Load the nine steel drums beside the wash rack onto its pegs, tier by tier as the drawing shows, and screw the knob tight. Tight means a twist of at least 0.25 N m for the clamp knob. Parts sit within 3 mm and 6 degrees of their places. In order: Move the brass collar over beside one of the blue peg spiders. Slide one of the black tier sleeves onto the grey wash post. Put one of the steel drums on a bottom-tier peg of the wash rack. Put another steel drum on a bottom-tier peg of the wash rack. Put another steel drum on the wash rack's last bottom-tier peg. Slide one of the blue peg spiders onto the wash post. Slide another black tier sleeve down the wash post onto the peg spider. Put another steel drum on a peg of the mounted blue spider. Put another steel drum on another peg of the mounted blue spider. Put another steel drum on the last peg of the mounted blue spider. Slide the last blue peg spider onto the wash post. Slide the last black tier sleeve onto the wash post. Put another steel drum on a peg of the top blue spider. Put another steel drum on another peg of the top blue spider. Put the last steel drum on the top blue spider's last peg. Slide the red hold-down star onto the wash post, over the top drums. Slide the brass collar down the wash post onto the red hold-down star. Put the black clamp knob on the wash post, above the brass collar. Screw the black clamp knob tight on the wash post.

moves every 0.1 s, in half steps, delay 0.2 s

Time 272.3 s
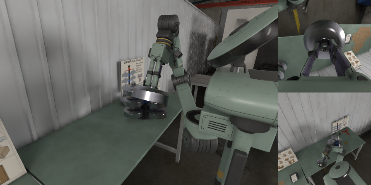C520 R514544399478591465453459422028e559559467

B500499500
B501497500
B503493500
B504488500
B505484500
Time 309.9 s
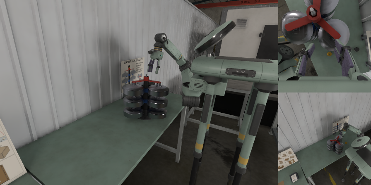C520 R529562545482597485438501579062e601560581

R538614559506524491500e588532484
R533616553506524491500e571542491
R534618550504522492500e568534483
R532620548504522492500e565522475
R531618546504522492500e553528481
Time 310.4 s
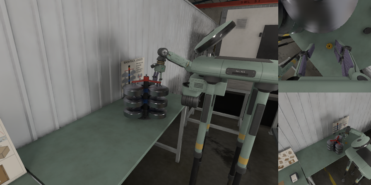C520 R538588561487599492455501589062e625569578

R529612546504520492500e538538491
R525606541504518492500
R519584528504514495500
R511564517503508498500
R504546509502504499500
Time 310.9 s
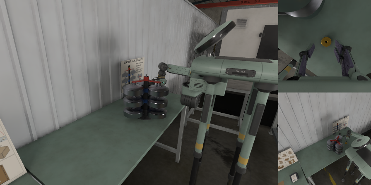C520 R547622574494600498474501597062e638578575

R502534503
R500518500
hold
hold
hold
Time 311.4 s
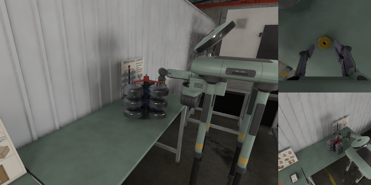C520 R548631575495600499477500597062e640583575

hold
R500506500
R500516500
R500528500
R500534500
R500530500
R500522500
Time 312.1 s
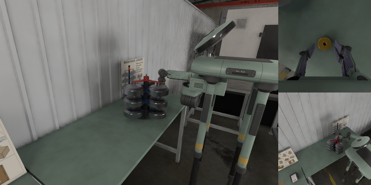C520 R548634575495600499477500597062e640585575

R500512500
R500504500500500500472
hold
hold
hold
